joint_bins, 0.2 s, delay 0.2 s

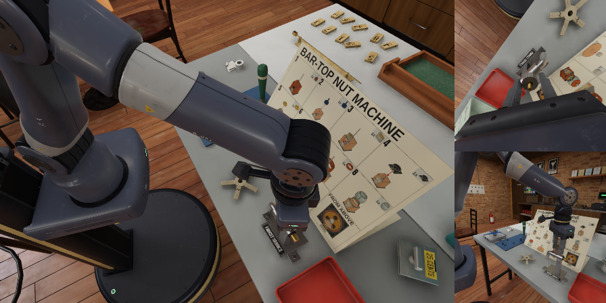R joints 29 40 76 0 64 166, 498 -238 146, -1 0 -100, 26 97 0, 38. Torso joints 475. Base. Camera 400 -405 646, 3 57 -82, 97 -20 -11

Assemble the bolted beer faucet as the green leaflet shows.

128 128 128 128 129 40 89 128 128 128 128
